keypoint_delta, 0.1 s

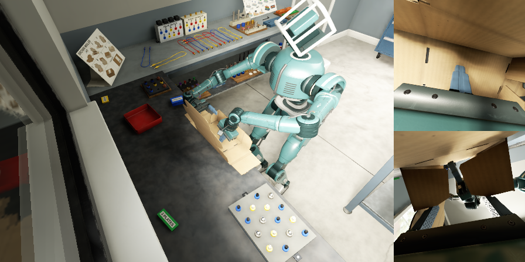R 8 844 922, 55 1 -83, 83 -1 55, 96. L 75 914 804, -33 94 10, -51 -27 82, 0. Base. Camera 1831, -4 72 69, 100 6 0

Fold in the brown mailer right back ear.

R499512499495509498503505503 L499516500502501503506503496 B500500500
